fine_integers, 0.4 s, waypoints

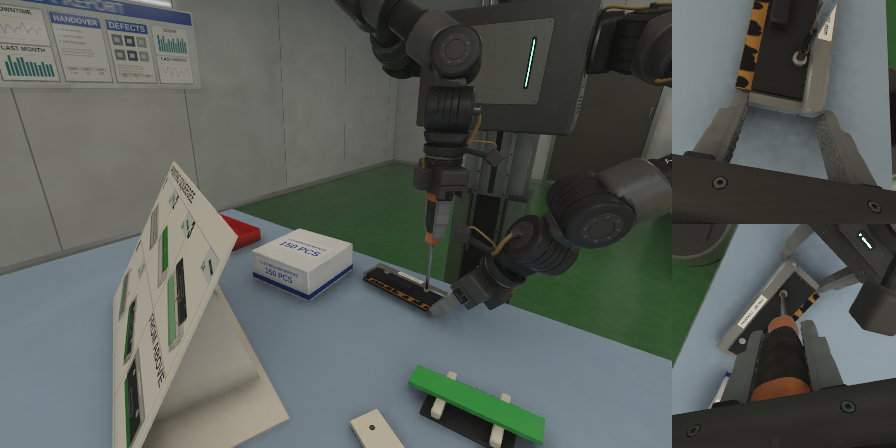R 458 26 157, 1 0 -100, 72 69 0, 29. L 469 71 18, -10 -60 -79, -98 17 0, 58. Base. Camera 1035 232 392, -75 -56 -36, -60 80 0
45784,2622,15680,12248,28859,-31,2892,46923,7129,1761,16563,-19780,5716,5763,0,0,0

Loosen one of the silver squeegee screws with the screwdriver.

45682,2646,16507,7113,30605,-8,30,46923,7103,1743,16537,-19794,5709,4771,1,1,1
